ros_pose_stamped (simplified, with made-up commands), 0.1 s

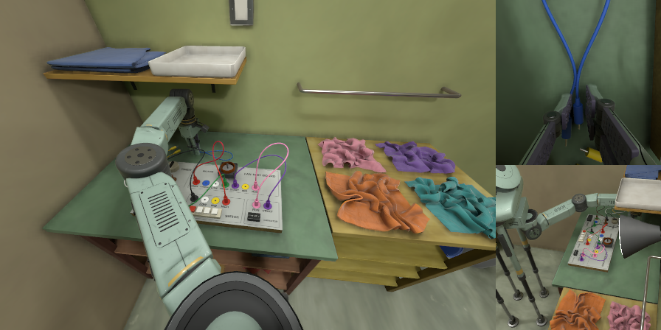R 903 113 21, 1 -1 -100, -90 44 -1, 20. Base. Camera 237 -15 513, 72 -13 -69, -18 -98 0
pose: {position: {x: 0.9033, y: 0.1131, z: 0.0211}, orientation: {x: 0.528, y: -0.849, z: 0.006, w: 0.000}}
gripper: {position: 0.0197}
base: {forward: 0.0000, left: 0.0000, turn_left: 0.000}

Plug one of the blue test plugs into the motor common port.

pose: {position: {x: 0.9038, y: 0.1139, z: 0.0185}, orientation: {x: 0.530, y: -0.848, z: 0.004, w: 0.000}}
gripper: {position: 0.0201}
base: {forward: 0.0003, left: 0.0001, turn_left: 0.000}
